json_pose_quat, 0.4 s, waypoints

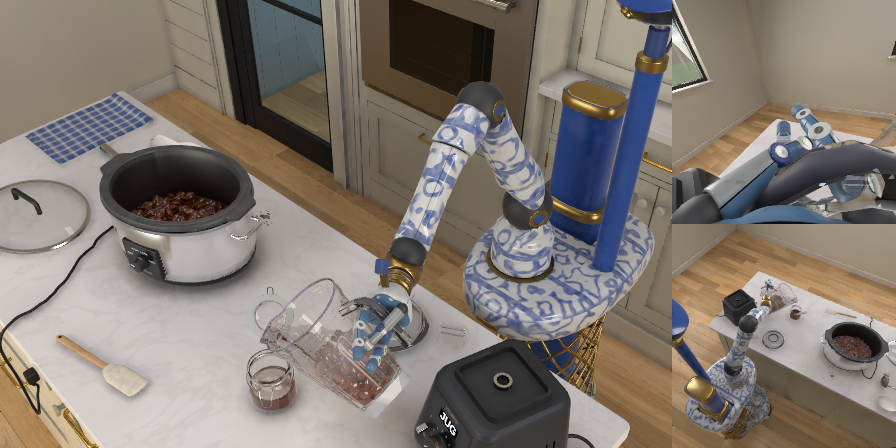R 684 128 1205, 87 49 3, 41 -68 -61, 31, tips 0 36 126, 12 12 155, -15 8 155. Camera 1230 708 2154, -49 -58 -64, -73 68 -6
{"arm": {"position": [0.684, 0.128, 1.205], "rotation": [0.398, -0.693, 0.048, -0.599], "gripper": 0.031, "thumb": [0.000, 0.036, 0.126], "index": [0.012, 0.012, 0.155], "middle": [-0.015, 0.008, 0.155]}}

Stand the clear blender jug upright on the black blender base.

{"arm": {"position": [0.665, 0.157, 1.283], "rotation": [0.377, -0.707, -0.029, -0.598], "gripper": 0.030, "thumb": [0.000, 0.037, 0.125], "index": [0.013, 0.008, 0.155], "middle": [-0.015, 0.008, 0.156]}}
